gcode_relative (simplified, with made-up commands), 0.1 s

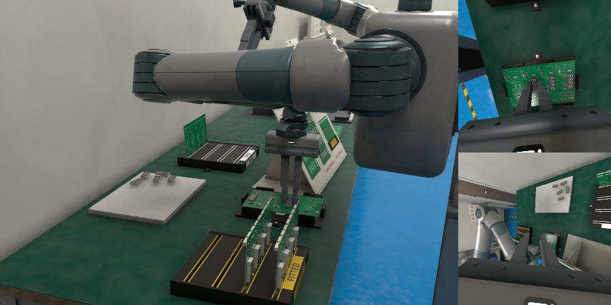R 510 -201 368, -2 71 -71, 1 -71 -71, 30. L 302 -49 44, 0 1 -100, 98 18 1, 15. Base. Camera -68 1005 516, 44 -85 -30, -89 -46 1

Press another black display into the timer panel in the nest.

T2 G91 G1 X-0.1 Y-1.1 Z-1.0 A1.5 B-0.1 C-0.5 S0.0
